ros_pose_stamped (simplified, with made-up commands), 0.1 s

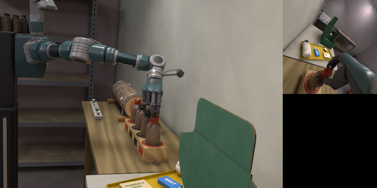R 546 -673 183, -7 -20 -98, -31 -93 21, 27, tips 15 25 124, 24 67 125, 6 67 125, -10 43 56, -22 42 50. Base. Camera 201 -1799 489, 24 95 -20, 97 -23 7
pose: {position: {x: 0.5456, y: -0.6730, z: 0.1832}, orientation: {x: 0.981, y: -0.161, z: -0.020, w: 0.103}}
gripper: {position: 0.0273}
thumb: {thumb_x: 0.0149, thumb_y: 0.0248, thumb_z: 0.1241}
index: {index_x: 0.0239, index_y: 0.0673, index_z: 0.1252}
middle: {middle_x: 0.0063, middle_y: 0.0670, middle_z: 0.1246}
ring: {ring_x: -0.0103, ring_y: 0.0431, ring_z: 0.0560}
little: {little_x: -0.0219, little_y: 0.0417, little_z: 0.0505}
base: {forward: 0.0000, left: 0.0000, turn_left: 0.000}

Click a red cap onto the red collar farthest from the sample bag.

pose: {position: {x: 0.5455, y: -0.6744, z: 0.1808}, orientation: {x: 0.985, y: -0.162, z: -0.008, w: 0.051}}
gripper: {position: 0.0124}
thumb: {thumb_x: 0.0172, thumb_y: 0.0414, thumb_z: 0.1202}
index: {index_x: 0.0226, index_y: 0.0582, index_z: 0.1229}
middle: {middle_x: 0.0062, middle_y: 0.0609, middle_z: 0.1226}
ring: {ring_x: -0.0107, ring_y: 0.0426, ring_z: 0.0557}
little: {little_x: -0.0214, little_y: 0.0414, little_z: 0.0507}
base: {forward: 0.0001, left: 0.0001, turn_left: 0.000}
